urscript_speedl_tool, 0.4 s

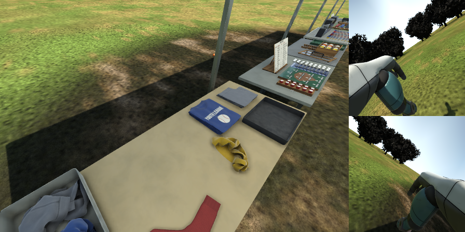R -2090 408 542, -1 86 50, 0 -50 86, 50, tips 21 10 153, 21 106 155, 9 54 93. L -2890 409 160, -39 87 31, 67 50 -55, 50, tips 21 -10 153, 21 -106 154, 9 -54 93. Base. Camera 1615, 1 68 74, 100 -1 0

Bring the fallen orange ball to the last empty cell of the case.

speedl(in_tool([0.000, 0.000, 0.000, 0.00, 0.00, 0.00]), a=5) # right
rq_move(148) # right
set_thumb([0.000, 0.000, 0.000]) # right
set_index([0.000, 0.000, 0.000]) # right
set_middle([0.000, 0.000, 0.000]) # right
speedl(in_tool([0.000, 0.000, 0.000, 0.00, 0.00, 0.00]), a=5) # left
rq_move(148) # left
set_thumb([0.000, 0.000, 0.000]) # left
set_index([0.000, 0.000, 0.000]) # left
set_middle([0.000, 0.000, 0.000]) # left
set_base([0.324, -0.031, -0.330])
